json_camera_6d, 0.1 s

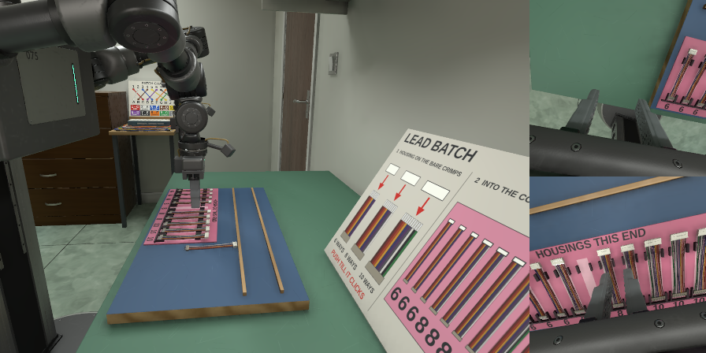R -171 61 774, -2 96 28, 15 28 -95, 17. L -261 -82 1037, -2 96 28, 13 28 -95, 50. Camera 339, 2 -96 -28
{"right": {"position": [-0.171, 0.061, 0.774], "rotation": [0.988, -0.021, 0.154, 0.153, 0.282, -0.947], "gripper": 0.017}, "left": {"position": [-0.261, -0.082, 1.037], "rotation": [0.991, -0.017, 0.129, 0.129, 0.282, -0.951], "gripper": 0.050}}

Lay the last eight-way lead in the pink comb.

{"right": {"position": [-0.143, 0.078, 0.709], "rotation": [0.984, -0.028, 0.178, 0.179, 0.281, -0.943], "gripper": 0.020}, "left": {"position": [-0.260, -0.082, 1.036], "rotation": [0.991, -0.017, 0.129, 0.129, 0.284, -0.950], "gripper": 0.050}}
